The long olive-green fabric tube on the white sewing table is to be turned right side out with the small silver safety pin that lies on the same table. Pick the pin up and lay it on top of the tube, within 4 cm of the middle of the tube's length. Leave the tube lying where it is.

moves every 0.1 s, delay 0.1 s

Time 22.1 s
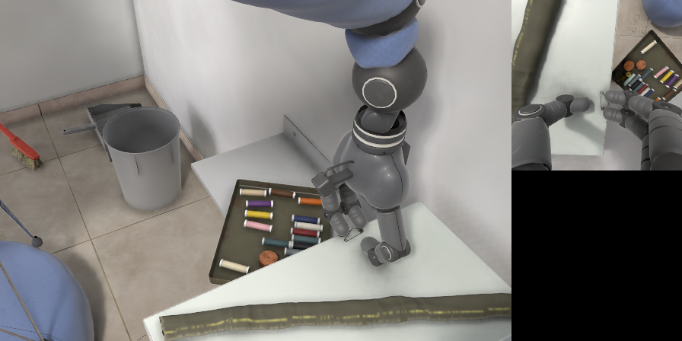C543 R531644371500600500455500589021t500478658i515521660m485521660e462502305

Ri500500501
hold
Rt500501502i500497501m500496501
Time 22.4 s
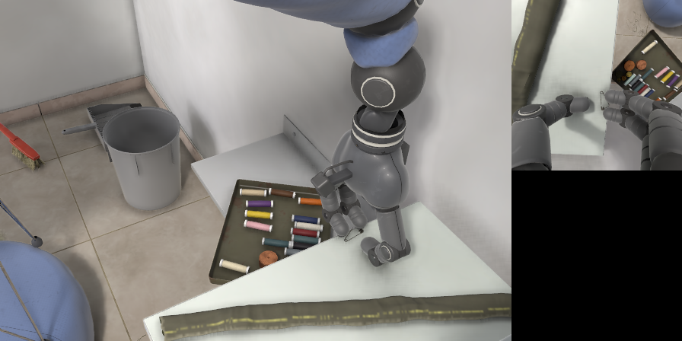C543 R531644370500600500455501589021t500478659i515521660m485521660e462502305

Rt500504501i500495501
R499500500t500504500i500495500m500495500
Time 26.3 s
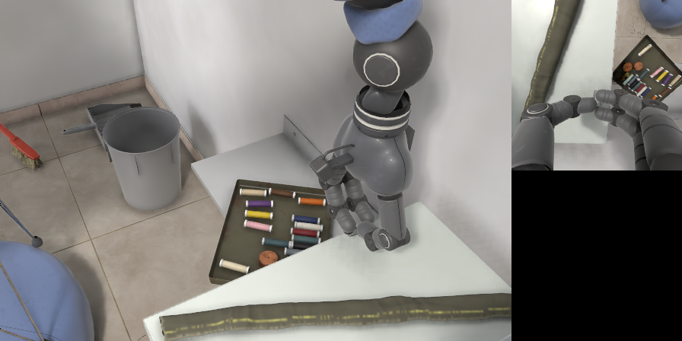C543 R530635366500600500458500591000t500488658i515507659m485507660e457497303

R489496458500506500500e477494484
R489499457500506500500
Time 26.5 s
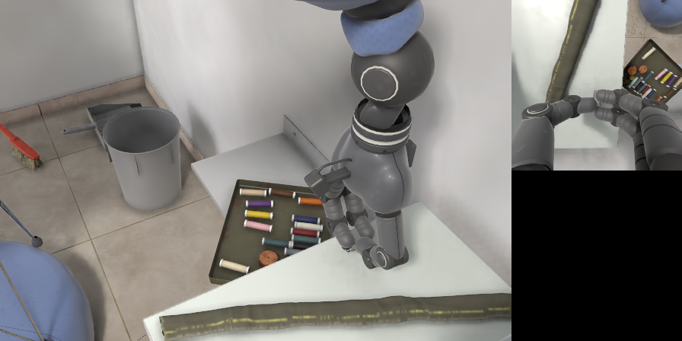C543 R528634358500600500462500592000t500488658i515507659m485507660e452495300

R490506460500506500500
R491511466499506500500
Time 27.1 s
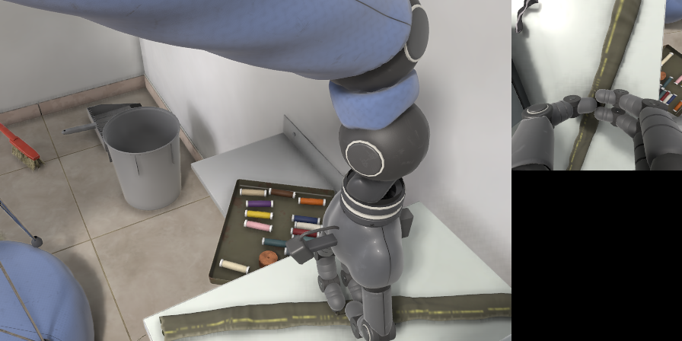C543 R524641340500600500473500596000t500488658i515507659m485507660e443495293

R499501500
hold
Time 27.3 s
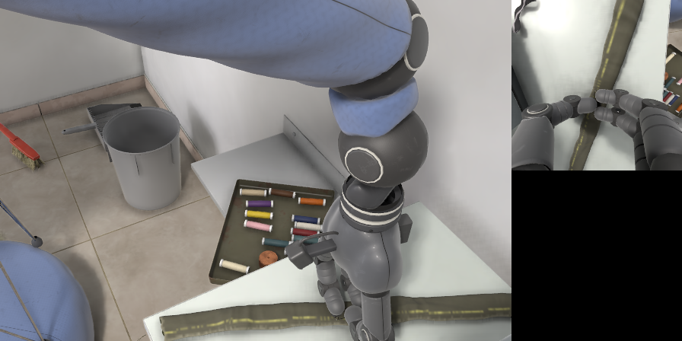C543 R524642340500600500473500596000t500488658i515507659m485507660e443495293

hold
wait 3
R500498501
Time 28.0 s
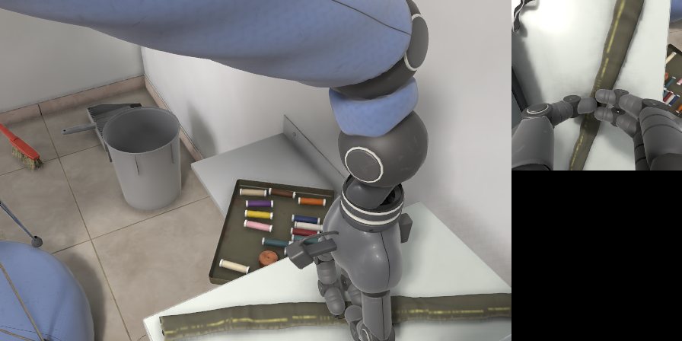C543 R524642340500600500473500596000t500488658i515507659m485507660e443496293

hold
Rm500498499
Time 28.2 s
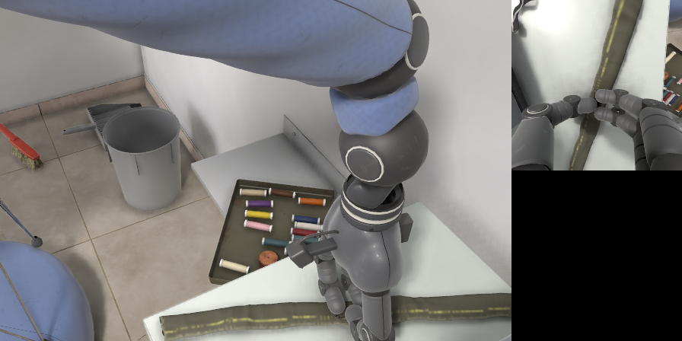C543 R524642341500600500473500596000t500488658i515507659m485507660e444496293

R498499501t500499500i500502500m500502500
R498499502t500493501i500509501m500509500
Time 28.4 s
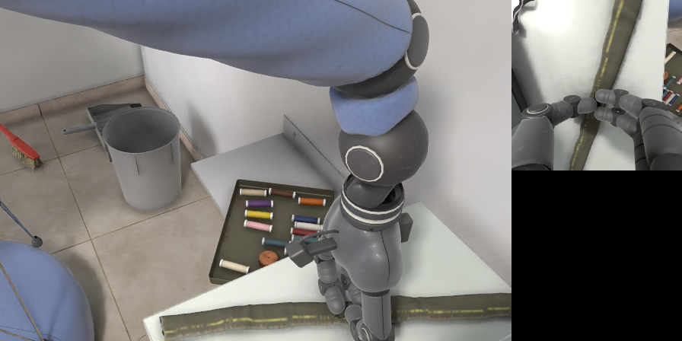C543 R524642341500600500474500596000t500488658i515507659m485507660e444496293

Rt500489502i500512500m500514500
Rt500490501i500512501m500512501
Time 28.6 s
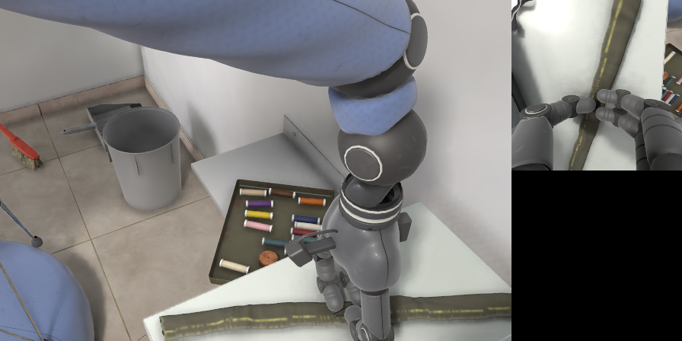C543 R524642341500600500473500596005t500484659i515512660m485512659e444496293

hold
Rt500498499
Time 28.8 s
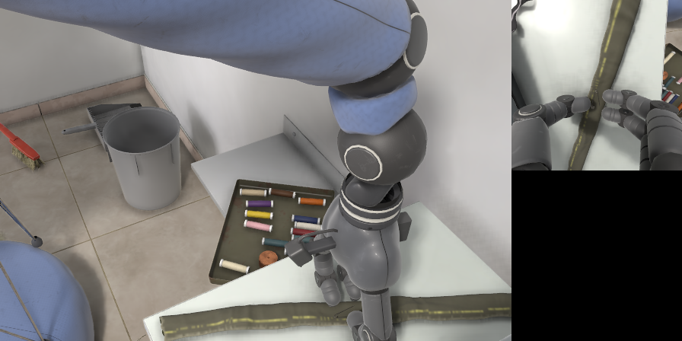C543 R524642341500600500473500596019t500478659i515519660m485520660e444496293

Ri500501500m500501500
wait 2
R499498499
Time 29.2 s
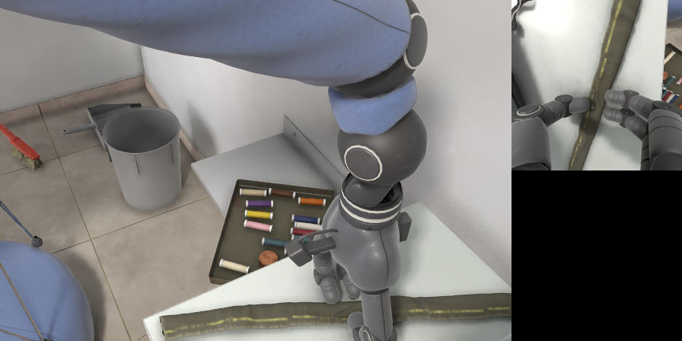C543 R524642341500600500473500596022t500477658i515521660m485521660e444496293

hold
hold
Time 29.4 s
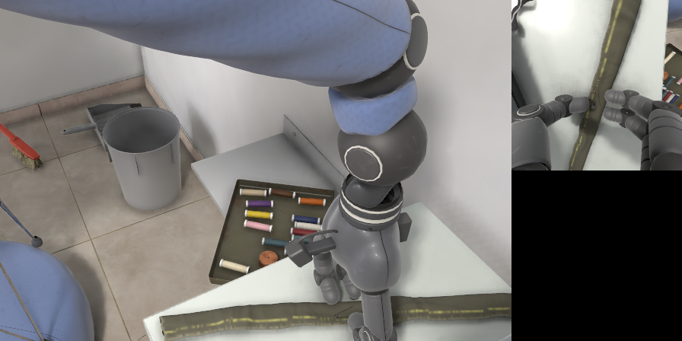C543 R524642341500600500474500596022t500477658i515521660m485522660e444496293

hold
R499494501t500492500i500508500m500508500
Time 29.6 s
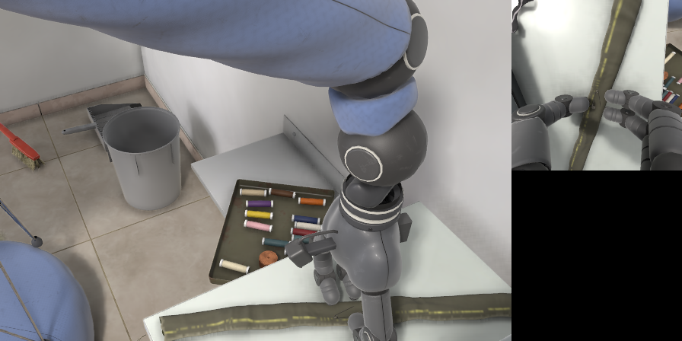C543 R524642341500600500473500596022t500477658i515521660m485522660e444496293

R498487500t500489501i500511500m500511500
R498475500
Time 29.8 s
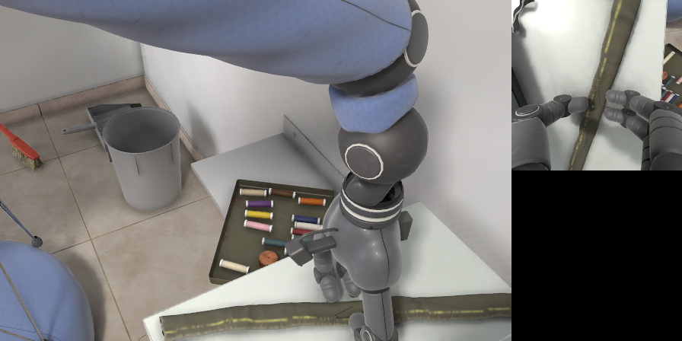C543 R524640341500600500473500596034t500471659i515527660m485528660e443495293

R498465499
R498458499
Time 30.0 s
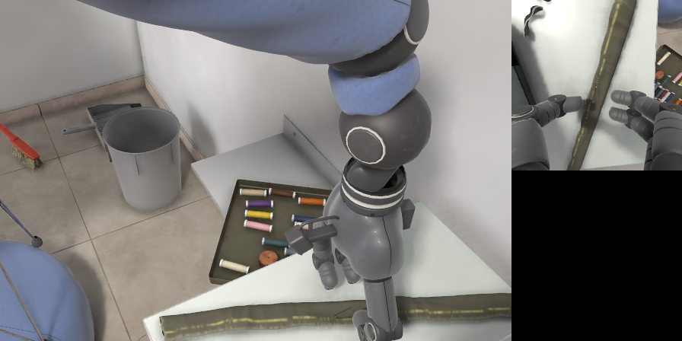C543 R524635341500600500473500596042t500467659i515531660m485531660e441493294

R498457499t500500499e485478507
R499466499
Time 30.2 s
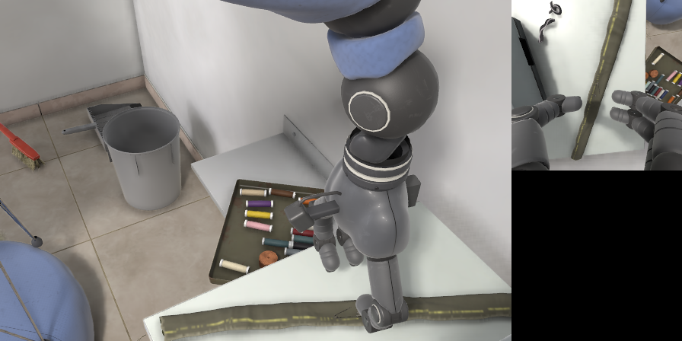C543 R523626340500600500473500596044t500466659i515532660m485532660e437488294

R499478499
R499490499
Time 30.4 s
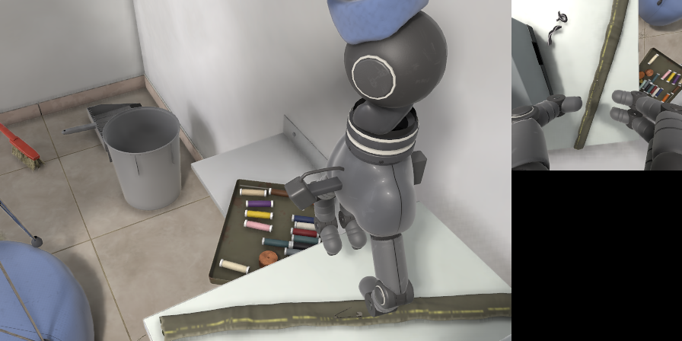C543 R523620340500600500473500596044t500466658i515532660m485532660e434483296

R499496500
hold
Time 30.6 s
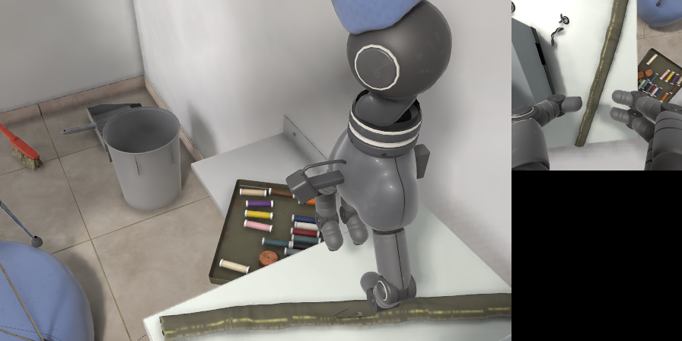C543 R523618340500600500473500596043t500466658i515532660m485532660e433482297

hold
hold
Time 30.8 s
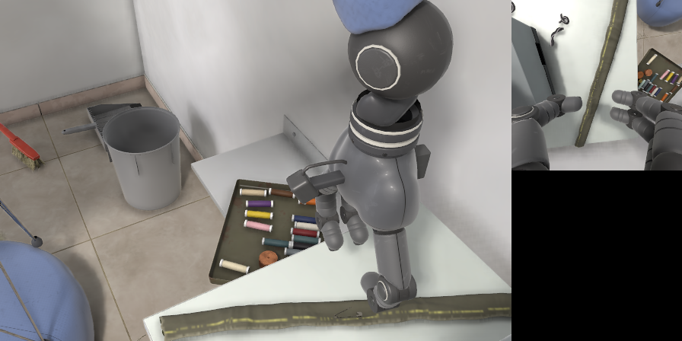C543 R523618340500600500474500596043t500466658i515532660m485532660e433482297

hold
hold
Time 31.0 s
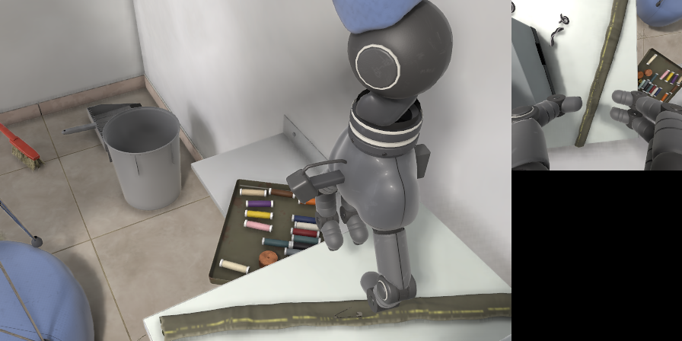C543 R523618340500600500474500596043t500466658i515532660m485532660e433482297

hold
hold
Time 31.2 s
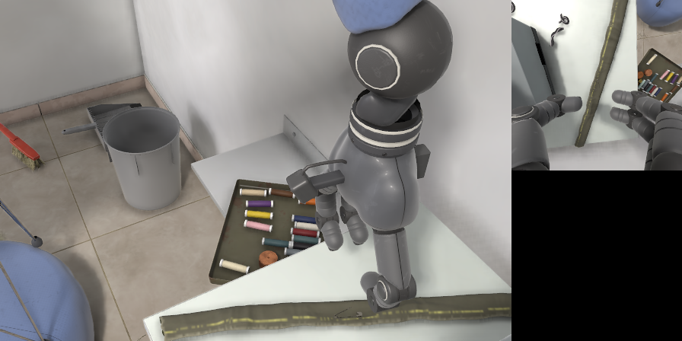C543 R523618340500600500474500596043t500466658i515532660m485532660e433482297

hold
hold
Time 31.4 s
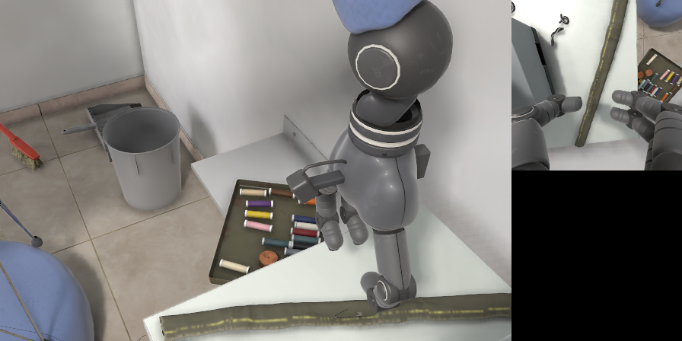C543 R523618340500600500474500596043t500466658i515532660m485532660e433482297

done
